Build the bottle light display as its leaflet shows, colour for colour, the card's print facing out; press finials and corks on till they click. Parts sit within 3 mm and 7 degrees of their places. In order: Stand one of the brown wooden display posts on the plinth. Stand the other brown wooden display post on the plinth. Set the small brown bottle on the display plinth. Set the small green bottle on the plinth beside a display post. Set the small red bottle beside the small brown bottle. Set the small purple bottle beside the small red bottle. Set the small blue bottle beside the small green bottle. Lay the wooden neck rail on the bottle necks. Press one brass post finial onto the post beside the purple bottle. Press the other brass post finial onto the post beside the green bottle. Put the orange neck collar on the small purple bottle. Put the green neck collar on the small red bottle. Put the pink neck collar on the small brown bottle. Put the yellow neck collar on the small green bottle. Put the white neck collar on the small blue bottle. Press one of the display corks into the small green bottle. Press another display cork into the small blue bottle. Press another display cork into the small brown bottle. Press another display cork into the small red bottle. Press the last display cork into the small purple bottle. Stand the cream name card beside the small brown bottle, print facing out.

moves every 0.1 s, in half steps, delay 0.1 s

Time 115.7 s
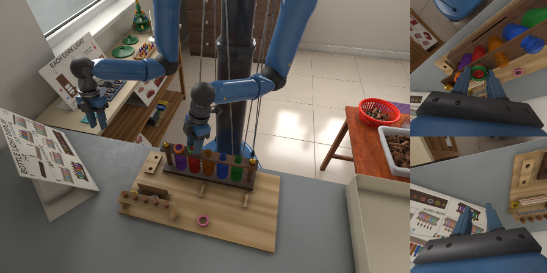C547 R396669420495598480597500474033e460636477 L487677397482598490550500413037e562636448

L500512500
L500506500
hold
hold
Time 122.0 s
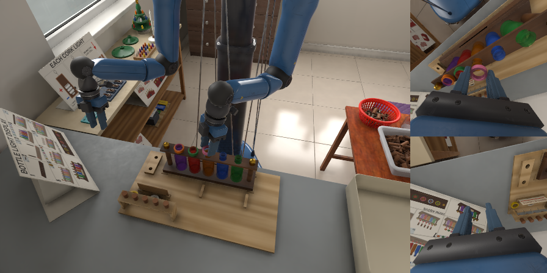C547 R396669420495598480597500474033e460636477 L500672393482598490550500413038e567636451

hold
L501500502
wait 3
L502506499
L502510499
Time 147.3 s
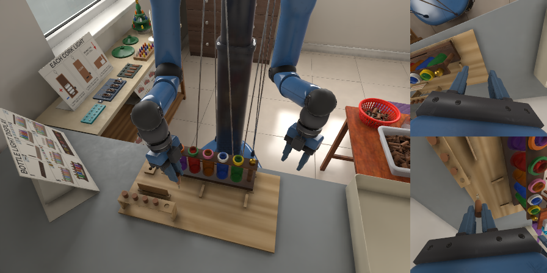C547 R481660361522597486551501586018e469628446 L569669374486598485572500431046e572637458

R597492556
R597494556
R598494555
R598492553
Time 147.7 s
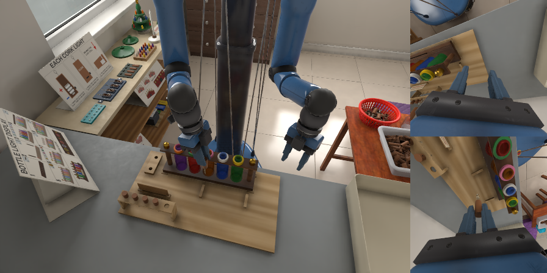C547 R503658373522597487550501586018e475631454 L569669374486598485572500431046e572637458

R592494551
R583494547
R564498536
R542498525
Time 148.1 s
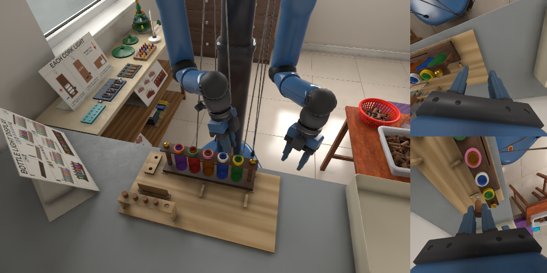C547 R522657384522597487550501586018e480632459 L569669374486598485572500431046e572637458

R524500515
R513500507
R505500502
hold
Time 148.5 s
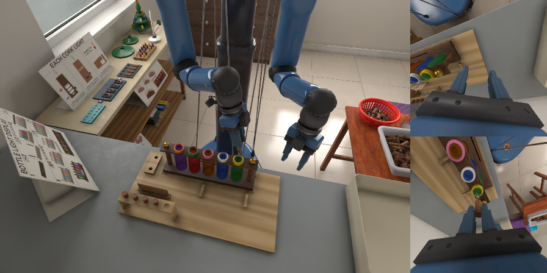C547 R527657386522597487550500586018e481632459 L569669374486598485572500431046e572637458

R500500500
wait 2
R499504498
R499510498
R497516499
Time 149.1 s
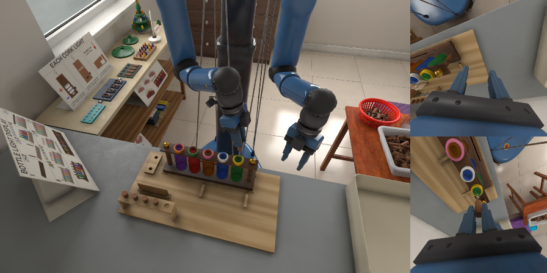C547 R527657386522597487550500586018e481632459 L569669374486598485572500431046e572637458

R498524501
R500536500
R500544500
R500538500
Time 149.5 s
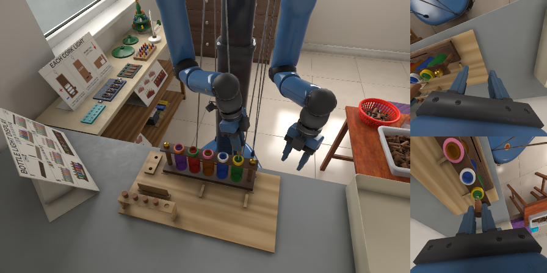C547 R527664386522597487550500586018e479633462 L569669374486598485572500431046e572637458

R498528501
R500524500
R500524500
R501524502
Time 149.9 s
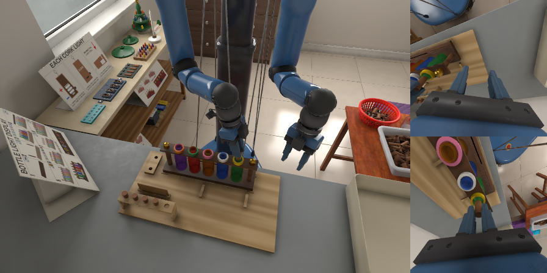C547 R527671386522597487550500586018e479634463 L569669374486598485572500431046e572637458

R501524502
R500522500
R498526501
R498526501
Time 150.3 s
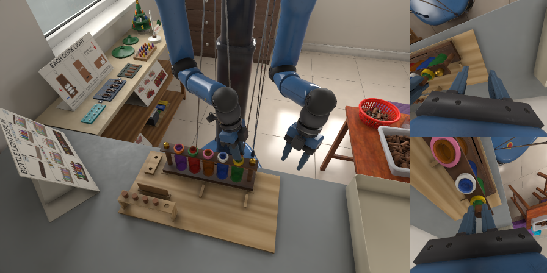C547 R527673386523596486550501586018e478634464 L569668374486598485572500431046e572636458

R498524501
R498514501
R498504501
R500502500
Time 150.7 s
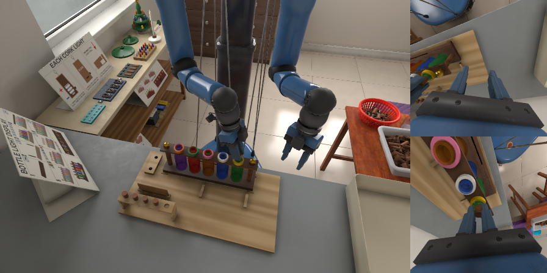C547 R527673386523596486550500586018e478634464 L569669374486598485572500431046e572637458

hold
hold
R500498500
R500498500
